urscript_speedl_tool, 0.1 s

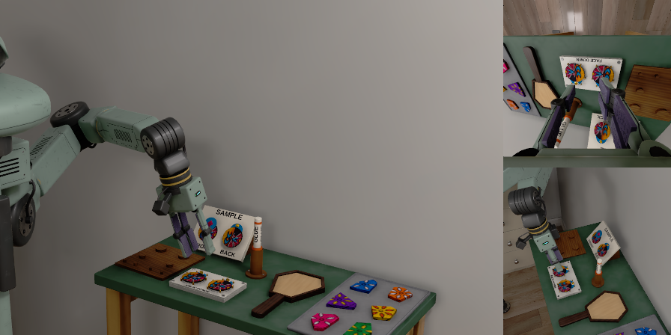R -91 660 1624, 30 95 6, -82 22 53, 40. Camera 757, 1 29 96, 100 -3 0

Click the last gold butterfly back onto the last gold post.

speedl(in_tool([0.054, 0.056, -0.106, 0.37, -0.34, 0.00]), a=5)
rq_move(156)
